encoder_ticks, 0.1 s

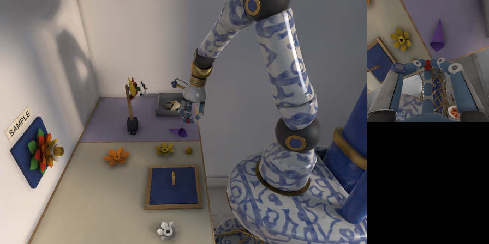R joints 31 20 -31 121 34 44 68, 315 -301 106, 21 8 -97, -87 -44 -23, 13, tips 0 -14 147, 12 7 147, -13 7 146. Torso joints 480. Base. Camera 413 467 660, -8 -80 -59, -100 10 0
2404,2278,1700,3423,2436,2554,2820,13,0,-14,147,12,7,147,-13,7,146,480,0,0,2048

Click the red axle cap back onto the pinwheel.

2499,2282,1747,3416,2532,2595,2645,0,0,-5,143,0,-1,141,-3,1,140,480,0,0,2048
